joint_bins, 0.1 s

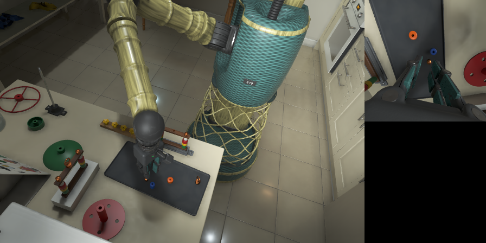R joints 129 39 42 95 120 69 -23, 790 -279 72, -1 0 -100, 87 -49 -1, 26. Torso joints 451. Base. Camera 1188 -121 818, -65 -11 -75, -29 95 11

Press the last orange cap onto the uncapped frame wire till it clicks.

127 128 128 127 128 126 129 59 128 128 128 128
